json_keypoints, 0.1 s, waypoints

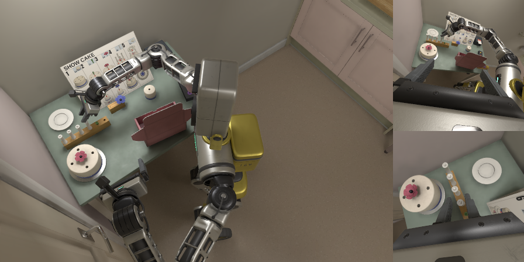R 600 -272 157, 55 19 -81, 33 -94 0, 30. L 347 139 496, 17 -80 -57, -92 -33 19, 110. Base. Camera 172 458 1360, -6 -45 -89, -99 10 2
{"right": {"points": [533.0, -294.8, 254.0, 591.4, -248.0, 156.9, 607.8, -295.3, 156.8]}, "left": {"points": [326.3, 235.5, 564.8, 286.9, 117.6, 508.5, 407.0, 160.8, 483.9]}, "base": [0.0, 0.0, 0.000]}

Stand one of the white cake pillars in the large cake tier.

{"right": {"points": [532.8, -294.8, 249.8, 591.4, -248.0, 152.8, 607.8, -295.3, 152.8]}, "left": {"points": [327.1, 235.1, 564.1, 287.7, 117.1, 507.8, 407.8, 160.4, 483.1]}, "base": [-0.5, 0.0, 0.000]}
